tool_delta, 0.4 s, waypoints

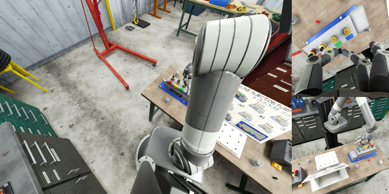R 314 605 462, 1 100 -5, 23 -5 -97, 8, tips 0 -18 175, 30 95 176, 0 14 177, -30 95 177. Base. Camera 820, 0 87 49, 100 0 0

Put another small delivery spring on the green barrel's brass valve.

R521478512500500500492t500508497i500500500m500487494r500500500 B500500500
